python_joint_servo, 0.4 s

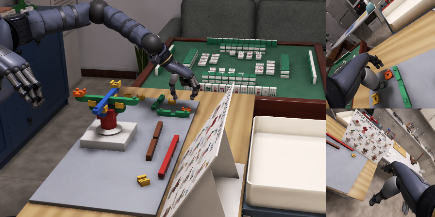R joints 93 77 -50 123 87 -99 43, 424 -333 329, 0 0 -100, 100 0 0, 96, tips 15 -12 123, 21 106 124, 4 106 125, -13 107 122, -28 104 102. L joints 96 54 -109 89 59 -53 62, 654 339 80, 4 1 -100, -98 -22 -4, 46, tips 15 -16 124, 24 -77 126, 6 -77 125, -10 -40 66, -22 -39 60. Torso joints 607. Camera 1033 -1199 743, -26 87 -41, 96 28 -2
right.servo_j([1.619, 1.345, -0.881, 2.145, 1.520, -1.726, 0.751])
right.gripper.move(0.096)
right.move_thumb(0.015, -0.012, 0.123)
right.move_index(0.021, 0.106, 0.124)
right.move_middle(0.004, 0.106, 0.125)
right.move_ring(-0.013, 0.107, 0.122)
right.move_little(-0.028, 0.104, 0.102)
left.servo_j([1.681, 0.940, -1.901, 1.548, 1.032, -0.918, 1.083])
left.gripper.move(0.046)
left.move_thumb(0.015, -0.016, 0.124)
left.move_index(0.024, -0.077, 0.126)
left.move_middle(0.006, -0.077, 0.125)
left.move_ring(-0.010, -0.040, 0.066)
left.move_little(-0.022, -0.039, 0.060)
torso.move(0.607)

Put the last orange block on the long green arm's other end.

right.servo_j([1.619, 1.345, -0.882, 2.145, 1.520, -1.726, 0.750])
left.servo_j([1.636, 0.913, -1.901, 1.503, 0.991, -0.904, 1.133])
left.move_little(-0.021, -0.039, 0.060)
